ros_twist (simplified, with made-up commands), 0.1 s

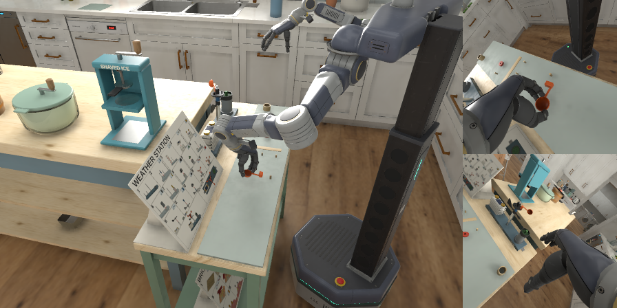R 584 -115 1118, 10 14 -99, 57 80 17, 96, tips 15 -12 123, 21 106 124, 4 106 125, -13 107 122, -28 104 102. L 295 421 865, -9 18 -98, 0 98 18, 27, tips 15 -26 124, 24 -69 125, 6 -68 125, -10 -41 57, -22 -41 52. Base. Camera -356 1167 1705, 56 -57 -61, -73 -69 -2

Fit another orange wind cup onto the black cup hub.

right_twist: {linear: {x: 0.000, y: 0.000, z: 0.000}, angular: {x: 0.00, y: 0.00, z: 0.00}}
right_gripper: {position: 0.096}
right_thumb: {thumb_x: 0.000, thumb_y: 0.000, thumb_z: 0.000}
right_index: {index_x: 0.000, index_y: 0.000, index_z: 0.000}
right_middle: {middle_x: 0.000, middle_y: 0.000, middle_z: 0.000}
right_ring: {ring_x: 0.000, ring_y: 0.000, ring_z: 0.000}
right_little: {little_x: 0.000, little_y: 0.000, little_z: 0.000}
left_twist: {linear: {x: 0.066, y: -0.055, z: 0.052}, angular: {x: 0.36, y: -0.45, z: -0.52}}
left_gripper: {position: 0.012}
left_thumb: {thumb_x: 0.000, thumb_y: 0.000, thumb_z: 0.000}
left_index: {index_x: 0.000, index_y: 0.000, index_z: 0.000}
left_middle: {middle_x: 0.000, middle_y: 0.000, middle_z: 0.000}
left_ring: {ring_x: 0.000, ring_y: 0.000, ring_z: 0.000}
left_little: {little_x: 0.000, little_y: 0.000, little_z: 0.000}
cmd_vel: {linear: {x: 0.000, y: 0.000}, angular: {z: 0.00}}
